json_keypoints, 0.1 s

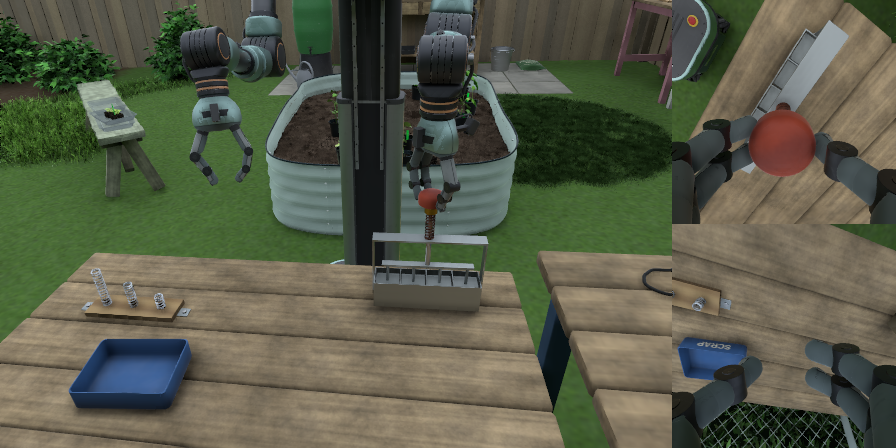R 586 -196 257, 31 13 -94, -39 92 0, 31, tips 0 -25 145, 12 24 146, -12 24 146. L 598 197 238, 0 0 -100, 83 55 0, 38, tips 0 28 145, 12 -27 146, -12 -27 146. Base. Camera 1347 181 618, -84 -18 -50, -19 98 -4
{"right": {"points": [548.5, -212.4, 370.0, 595.8, -220.1, 257.0, 575.9, -172.6, 257.2], "thumb": [0.0, -25.0, 145.2], "index": [11.5, 23.5, 146.2], "middle": [-11.5, 23.6, 146.2]}, "left": {"points": [598.5, 196.8, 357.9, 622.2, 212.7, 237.8, 574.0, 180.7, 238.0], "thumb": [0.0, 27.7, 145.1], "index": [11.5, -27.1, 146.2], "middle": [-11.5, -27.4, 146.3]}, "base": [0.0, 0.0, 0.000]}

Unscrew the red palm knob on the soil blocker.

{"right": {"points": [548.1, -212.5, 370.2, 595.5, -220.2, 257.2, 575.6, -172.7, 257.4], "thumb": [0.0, -25.3, 145.3], "index": [11.5, 23.9, 146.3], "middle": [-11.5, 23.9, 146.3]}, "left": {"points": [598.4, 196.5, 359.7, 615.7, 208.1, 239.6, 580.6, 184.8, 239.7], "thumb": [0.0, -3.8, 131.9], "index": [11.5, -2.0, 137.2], "middle": [-11.5, -1.4, 137.3]}}
